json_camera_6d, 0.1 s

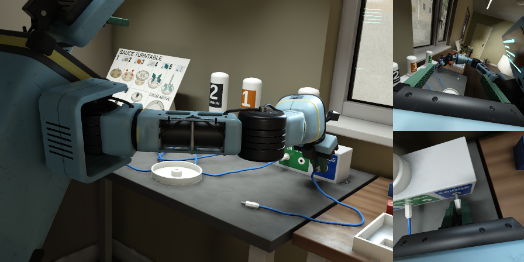R 351 103 1285, 31 72 62, 74 22 -63, 13. L -247 -320 1323, 86 24 -44, -49 17 -86, 110. Camera 467, 6 -96 -26
{"right": {"position": [0.351, 0.103, 1.285], "rotation": [0.593, -0.656, 0.467, 0.744, 0.223, -0.630], "gripper": 0.013}, "left": {"position": [-0.247, -0.320, 1.323], "rotation": [0.132, -0.954, -0.268, -0.486, 0.173, -0.856], "gripper": 0.110}}

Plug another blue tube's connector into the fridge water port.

{"right": {"position": [0.350, 0.105, 1.284], "rotation": [0.604, -0.636, 0.480, 0.742, 0.228, -0.631], "gripper": 0.000}, "left": {"position": [-0.248, -0.320, 1.322], "rotation": [0.132, -0.954, -0.269, -0.487, 0.174, -0.856], "gripper": 0.110}}
